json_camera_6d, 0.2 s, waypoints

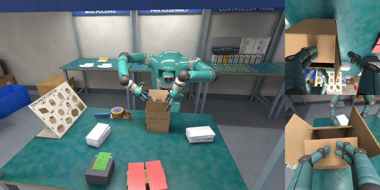R 61 37 1082, 80 58 17, -14 46 -88, 13, tips 0 -15 146, 12 17 148, -12 13 146. L 166 74 1012, -35 80 49, -15 47 -87, 79, tips 0 48 145, 12 -47 147, -12 -48 147. Base. Camera 765, -1 -89 -46
{"right": {"position": [0.061, 0.037, 1.082], "rotation": [0.585, -0.673, -0.452, -0.145, 0.462, -0.875], "gripper": 0.013, "thumb": [0.000, -0.015, 0.146], "index": [0.012, 0.017, 0.148], "middle": [-0.012, 0.013, 0.146]}, "left": {"position": [0.166, 0.074, 1.012], "rotation": [0.922, 0.384, 0.043, -0.154, 0.467, -0.871], "gripper": 0.079, "thumb": [0.000, 0.048, 0.145], "index": [0.012, -0.047, 0.147], "middle": [-0.012, -0.048, 0.147]}, "base": [0.000, 0.000, 0.000]}

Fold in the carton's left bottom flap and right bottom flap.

{"right": {"position": [0.077, 0.050, 1.087], "rotation": [0.565, -0.686, -0.459, -0.144, 0.465, -0.873], "gripper": 0.013, "thumb": [0.000, -0.015, 0.146], "index": [0.012, 0.015, 0.147], "middle": [-0.012, 0.015, 0.147]}, "left": {"position": [0.146, 0.084, 1.020], "rotation": [0.949, 0.314, 0.009, -0.145, 0.463, -0.874], "gripper": 0.079, "thumb": [0.000, 0.049, 0.145], "index": [0.012, -0.048, 0.147], "middle": [-0.012, -0.048, 0.147]}, "base": [0.000, 0.000, 0.000]}
